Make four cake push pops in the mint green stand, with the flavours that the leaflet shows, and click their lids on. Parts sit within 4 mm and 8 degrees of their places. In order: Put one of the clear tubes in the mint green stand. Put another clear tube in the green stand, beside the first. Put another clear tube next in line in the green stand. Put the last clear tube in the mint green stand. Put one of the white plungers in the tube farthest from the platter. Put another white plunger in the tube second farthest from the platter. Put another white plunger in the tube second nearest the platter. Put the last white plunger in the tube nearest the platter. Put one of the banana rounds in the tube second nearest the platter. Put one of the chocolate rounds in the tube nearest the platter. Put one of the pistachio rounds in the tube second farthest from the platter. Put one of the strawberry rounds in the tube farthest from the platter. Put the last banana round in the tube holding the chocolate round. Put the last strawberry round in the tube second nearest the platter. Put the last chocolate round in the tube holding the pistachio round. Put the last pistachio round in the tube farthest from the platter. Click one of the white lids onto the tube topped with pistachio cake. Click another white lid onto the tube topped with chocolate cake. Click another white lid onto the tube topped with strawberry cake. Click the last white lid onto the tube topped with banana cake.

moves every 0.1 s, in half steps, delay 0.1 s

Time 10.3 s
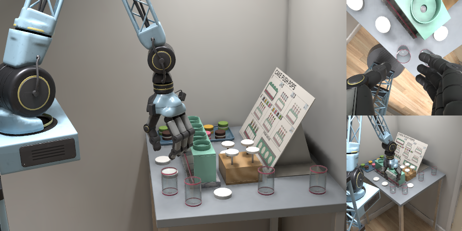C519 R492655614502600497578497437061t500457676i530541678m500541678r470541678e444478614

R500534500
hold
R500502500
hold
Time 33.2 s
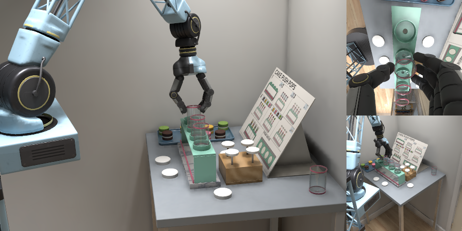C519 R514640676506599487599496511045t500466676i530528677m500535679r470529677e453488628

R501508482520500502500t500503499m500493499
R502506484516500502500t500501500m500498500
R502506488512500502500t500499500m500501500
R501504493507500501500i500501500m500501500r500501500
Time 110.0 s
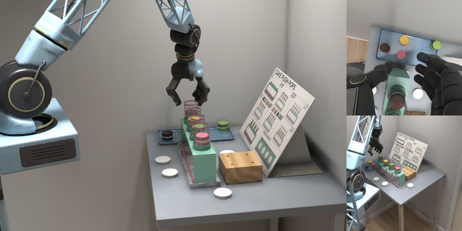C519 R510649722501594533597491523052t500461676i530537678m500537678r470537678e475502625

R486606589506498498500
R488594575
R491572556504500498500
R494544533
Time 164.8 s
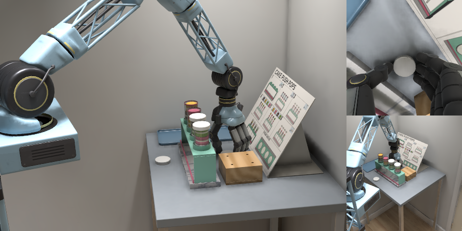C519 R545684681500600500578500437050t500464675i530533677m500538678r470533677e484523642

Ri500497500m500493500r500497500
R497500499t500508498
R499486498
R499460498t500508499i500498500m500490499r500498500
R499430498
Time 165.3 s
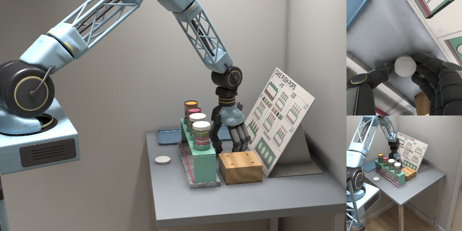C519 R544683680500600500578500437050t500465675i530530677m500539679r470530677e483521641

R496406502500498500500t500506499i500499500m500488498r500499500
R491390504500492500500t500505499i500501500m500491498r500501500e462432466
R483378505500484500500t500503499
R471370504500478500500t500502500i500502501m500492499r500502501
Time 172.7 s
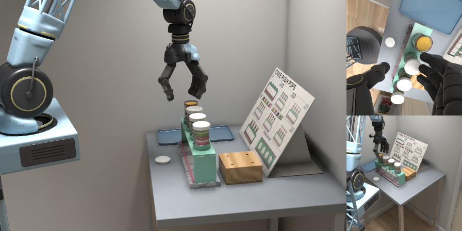C519 R499628678501600500581499559068t500453676i530544678m500545678r470544678e448479611

R418564516499414503500
R427586503501422502500
R445608489501436502500
R461622480501450502500
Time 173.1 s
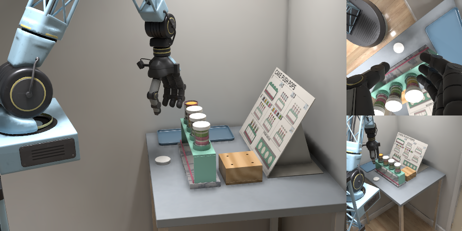C519 R486646678500600500541500591068t500453676i530544678m500545678r470544678e453483616

R476630475500464500500
R493630475502474499500
R501614478502484499500
R507586482500492500500
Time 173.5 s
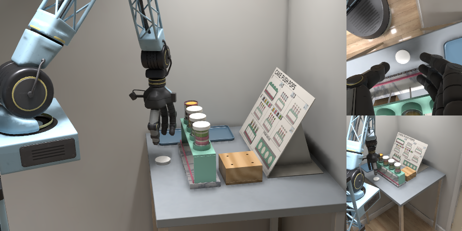C519 R484671674500600500525500597068t500453676i530544678m500545678r470544678e465495627

R508552488
R504522494
hold
hold
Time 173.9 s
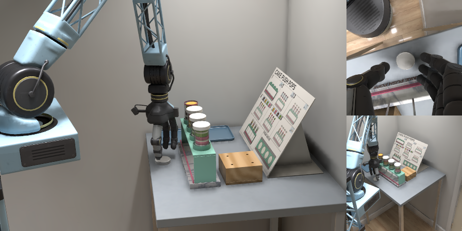C519 R485675673500600500524500597068t500453676i530544678m500545678r470544678e468499631

hold
R503524503
R504544505t500502500i500498500m500498500r500498500
R504552505t500505500i500495500m500495500r500495500
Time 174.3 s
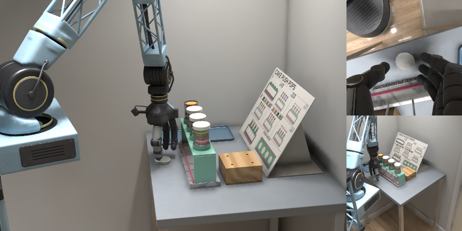C519 R485680673500600500524500597068t500453676i530544678m500545678r470544678e470502634

R502538504t500509500i500491500m500491500r500492500
R499520498t500510500i500495500m500490500r500495500
R499508498t500505500i500495500m500495500r500495500
Rt500505500i500495500m500495500r500495500
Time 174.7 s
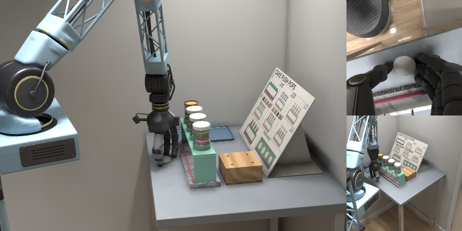C519 R486684674500600501524499597053t500461676i530538678m500538678r470537678e471505638

Rt500499500m500499500
Rt500504499i500501500m500498500r500501500
Rt500507499i500501500m500496500r500500499
Rt500511498i500499500m500494500r500498500
Ri500498500m500493499
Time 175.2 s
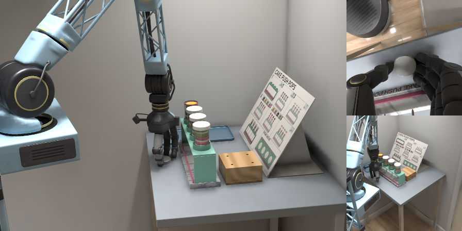C519 R486684674500600501524499597051t500464675i530535678m500539678r470534677e471505638

Rt500509498i500496499r500497499
R499500498m500492499r500497499
R499486498i500497500
R500460500i500498500m500489499
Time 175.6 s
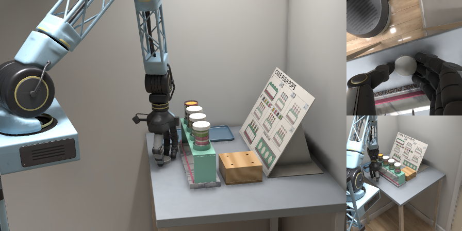C519 R486682674500600500524500597051t500466675i530532677m500540678r470531677e470505637

R500430500
R500406500500504500500
R495390504500514500500
R498376512500528500500t500506499m500490498
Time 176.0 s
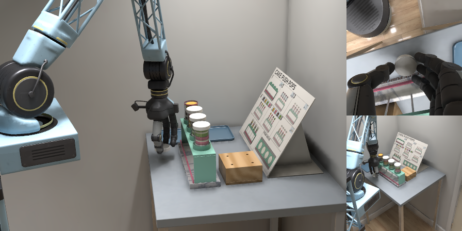C519 R485663674501600500530499595050t500466675i530531677m500540678r470530677e464493626

R508368518499542503500
R522370526499556503500t500505499
R536378528499568503500e446458460
R548394536500574500500e461474480
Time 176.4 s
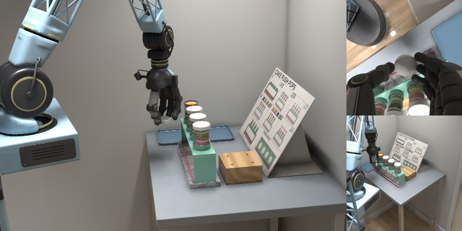C519 R490638679500600500565500576050t500465675i530531677m500539678r470530677e451482615

R561416541500578500500
R574446547501580502500
R587480552501582502500
R584502549500572500500
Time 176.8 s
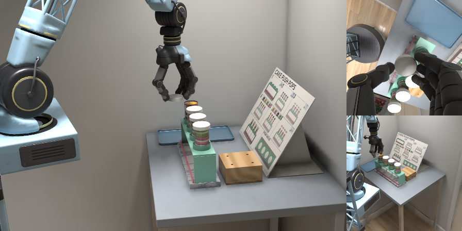C519 R505629688500600500595500530050t500465675i530531677m500539678r470530677e450482618

R568512538500554500500r500501501
R541510524499534498500
R519504509t500505499
Ri500501501
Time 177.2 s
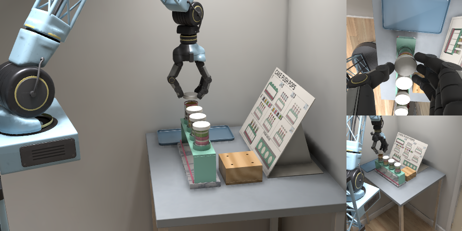C519 R513630693500600499599500510050t500465675i530531677m500539678r470531678e455487625

hold
hold
R496516500m500492499
R494532501t500504500
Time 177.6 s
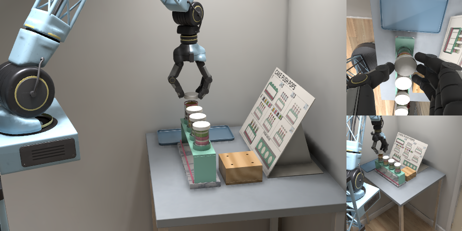C519 R513631693500600500599500511051t500465675i530532678m500539678r470531678e455487625

R496538500
R498530501m500491499
R499520498m500493499
R499514498t500504499r500501500
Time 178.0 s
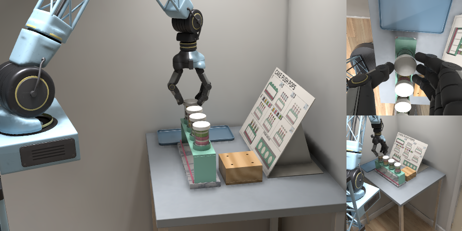C519 R512637693500600500599500511051t500464676i530532678m500539678r470531678e457490628

R500512500i500501500m500494499
R500514500t500505499i500500499m500492499r500500499
Rt500513497i500496499m500488498r500496499
R497508499t500521494i500491498m500483497r500491498
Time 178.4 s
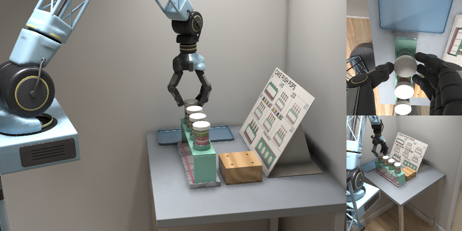C519 R512638693500600500599500511050t500465676i530530677m500539678r470530677e457490628

Rt500523493i500491498m500482497r500491498
R497508499t500523493i500491498m500479496r500492499
Rm500478495
R497508499m500477495
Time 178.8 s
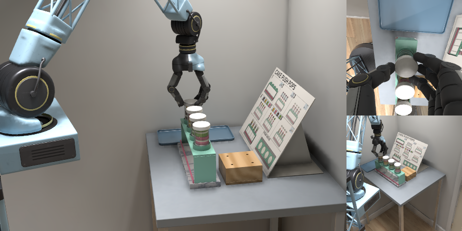C519 R512638693501600500599499511049t500468675i530529677m500540678r470522676e457490628

R498510501r500498499
R497514499
R497516499
R497518499
R498520501
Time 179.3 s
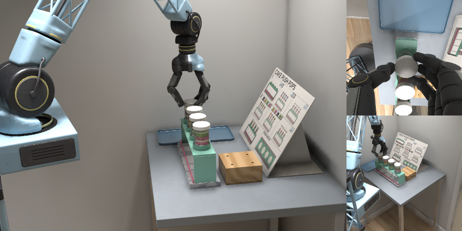C519 R512639693501600500599499511049t500468675i530529677m500540678r470522675e457490628

R498522501t500523493m500480497
hold
hold
R500510500
R500500500
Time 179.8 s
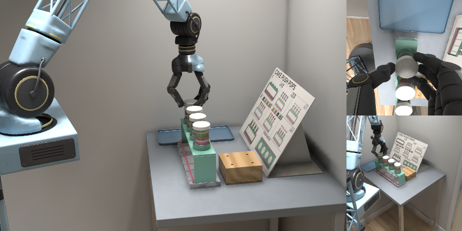C519 R511639693501600500599499511049t500469675i530529677m500541678r470523675e457490628

R500490500
R498484501
R499484498
R499492498
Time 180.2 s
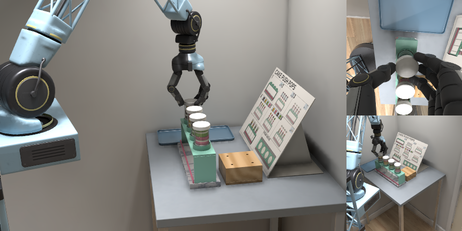C519 R511637693501600500599499511049t500470675i530530678m500542679r470523676e456489627

R500498500501500502500
hold
hold
hold
